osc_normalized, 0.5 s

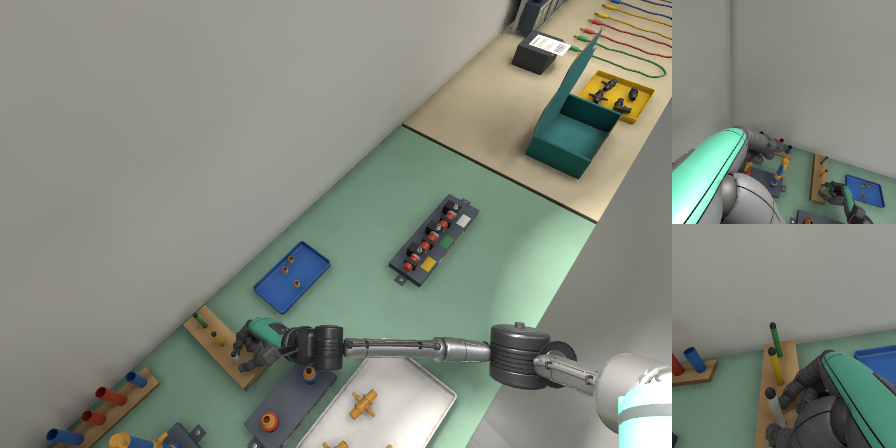R 650 -167 57, 46 54 -70, 77 -64 0, 8, tips 15 30 125, 15 63 125, 6 44 75, -10 40 66, -22 39 60. L 544 109 498, -6 -73 -68, -97 -12 22, 96, tips 15 12 123, 21 -106 124, 4 -106 125, -13 -107 122, -28 -104 102. Base. Camera 367 -41 832, 23 -52 -82, -93 -36 -4

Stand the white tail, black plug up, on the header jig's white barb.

[0.000, -0.001, -0.004, 0.007, 0.012, 0.001, 1.00, 0.001, 0.044, -0.005, 0.000, -0.042, -0.006, 0.000, 0.000, 0.000, 0.000, 0.000, 0.000, 0.000, 0.000, 0.000, 0.000, 0.000, 0.000, 0.000, 0.000, 0.000, -1.00, 0.000, 0.000, 0.000, 0.000, 0.000, 0.000, 0.000, 0.000, 0.000, 0.000, 0.000, 0.000, 0.000, 0.000, 0.000, 0.000, 0.000, 0.000]
